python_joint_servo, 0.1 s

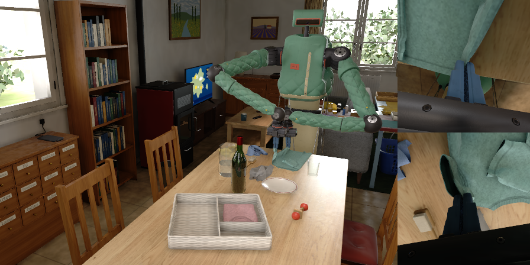R joints 82 30 -115 110 71 -66 -89, 628 -36 105, 0 0 -100, 8 100 0, 2. L joints 44 30 -90 123 43 -98 87, 421 4 50, 0 10 -99, -8 -99 -10, 3. Torso joints 840. Base. Camera 2613 394 811, -86 -42 -30, -44 90 0
right.servo_j([1.423, 0.523, -2.004, 1.921, 1.241, -1.146, -1.560])
right.gripper.move(0.002)
left.servo_j([0.760, 0.529, -1.571, 2.154, 0.754, -1.712, 1.524])
left.gripper.move(0.003)
torso.move(0.840)
base.move(0.000, 0.000, 0.000)

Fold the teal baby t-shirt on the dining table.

right.servo_j([1.418, 0.474, -1.984, 1.896, 1.253, -1.162, -1.542])
right.gripper.move(0.000)
left.servo_j([0.760, 0.550, -1.568, 2.166, 0.756, -1.708, 1.516])
left.gripper.move(0.005)
